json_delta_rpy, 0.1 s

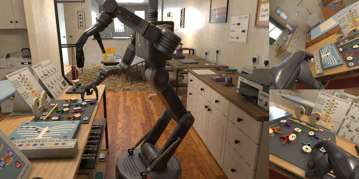R 401 -85 811, 9 33 -94, 96 -27 0, 83, tips 15 0 124, 23 98 126, 6 97 125, -10 40 66, -22 40 59. L 424 356 1185, 0 1 -100, -100 0 0, 96, tips 15 12 123, 21 -106 124, 4 -106 125, -13 -107 122, -28 -104 102. Base. Camera 557 1439 1297, -29 -92 -27, -95 31 -2

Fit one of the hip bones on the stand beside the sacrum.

{"right": {"position": {"x": 17.7, "y": -1.3, "z": 16.8}, "rotation": {"roll": 0.4, "pitch": -0.1, "yaw": 0.0}, "grip": 0.66, "thumb": {"thumb_x": 0.0, "thumb_y": 5.1, "thumb_z": -0.1}, "index": {"index_x": 0.0, "index_y": -4.1, "index_z": -0.1}, "middle": {"middle_x": 0.0, "middle_y": -4.7, "middle_z": 0.0}}}
